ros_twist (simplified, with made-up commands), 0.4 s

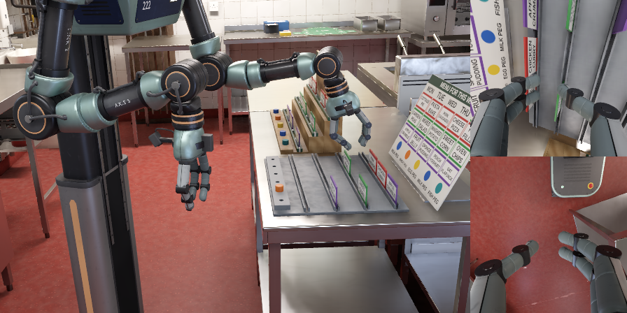R 277 -241 169, 0 0 -100, -2 100 0, 26, tips 0 -22 146, 12 21 147, -12 21 147. L 539 274 130, 31 11 -94, -89 -31 -33, 22, tips 0 20 145, 12 -19 147, -12 -19 147. Base. Camera 653 -1093 594, -30 89 -35, 95 31 -4

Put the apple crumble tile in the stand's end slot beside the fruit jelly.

right_twist: {linear: {x: 0.000, y: -0.001, z: 0.000}, angular: {x: 0.00, y: 0.00, z: 0.00}}
right_gripper: {position: 0.026}
right_thumb: {thumb_x: 0.000, thumb_y: 0.000, thumb_z: 0.000}
right_index: {index_x: 0.000, index_y: 0.000, index_z: 0.000}
right_middle: {middle_x: 0.000, middle_y: 0.000, middle_z: 0.000}
left_twist: {linear: {x: 0.153, y: -0.158, z: -0.053}, angular: {x: 0.03, y: -0.06, z: -0.03}}
left_gripper: {position: 0.022}
left_thumb: {thumb_x: 0.000, thumb_y: 0.000, thumb_z: 0.000}
left_index: {index_x: 0.000, index_y: 0.000, index_z: 0.000}
left_middle: {middle_x: 0.000, middle_y: 0.000, middle_z: 0.000}
cmd_vel: {linear: {x: 0.000, y: 0.000}, angular: {z: 0.000}}
